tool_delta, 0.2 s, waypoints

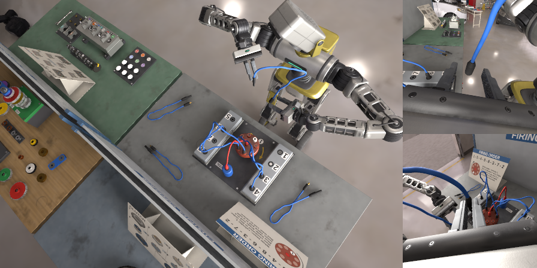R 55 1024 636, 21 48 -85, -97 0 -24, 10. L 160 1230 614, -69 27 67, 72 16 68, 50. Base. Camera 1539, -15 92 35, 99 16 0

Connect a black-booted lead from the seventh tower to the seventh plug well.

R500500500500500500490 L500500514499500500500 B500500500
